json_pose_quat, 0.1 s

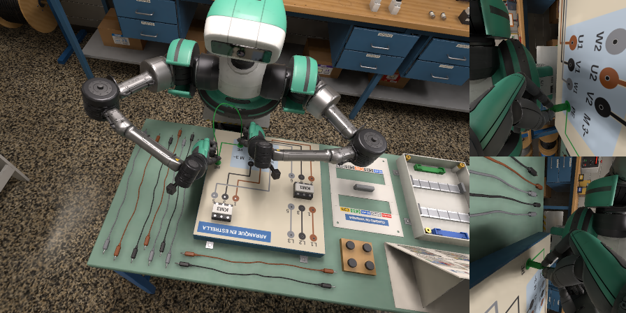R 310 -48 85, -39 61 -69, -84 -54 0, 0, tips 9 39 124, 16 53 126, 6 43 67, -10 40 59, -21 40 54. L 218 34 84, -34 -63 -70, 89 -46 -2, 0, tips 11 -41 124, 16 -55 126, 6 -45 63, -10 -42 56, -22 -42 51. Base. Camera 817 21 875, -55 0 -83, -12 99 7
{"right": {"position": [0.310, -0.048, 0.085], "rotation": [0.188, -0.807, 0.443, 0.343], "gripper": 0.000, "thumb": [0.009, 0.039, 0.124], "index": [0.016, 0.053, 0.126], "middle": [0.006, 0.043, 0.067], "ring": [-0.010, 0.040, 0.059], "little": [-0.021, 0.040, 0.054]}, "left": {"position": [0.218, 0.034, 0.084], "rotation": [0.192, 0.786, 0.483, -0.335], "gripper": 0.000, "thumb": [0.011, -0.041, 0.124], "index": [0.016, -0.055, 0.126], "middle": [0.006, -0.045, 0.063], "ring": [-0.010, -0.042, 0.056], "little": [-0.022, -0.042, 0.051]}, "base": [0.000, 0.000, 0.000]}

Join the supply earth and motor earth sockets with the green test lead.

{"right": {"position": [0.314, -0.044, 0.072], "rotation": [0.188, -0.807, 0.446, 0.339], "thumb": [0.018, 0.062, 0.115], "index": [0.022, 0.028, 0.114], "middle": [0.006, 0.043, 0.065], "ring": [-0.010, 0.041, 0.057], "little": [-0.021, 0.041, 0.052]}, "left": {"position": [0.221, 0.033, 0.076], "rotation": [0.193, 0.786, 0.484, -0.332], "thumb": [0.017, -0.062, 0.115], "index": [0.021, -0.030, 0.115], "ring": [-0.011, -0.043, 0.056]}, "base": [0.000, 0.000, 0.001]}
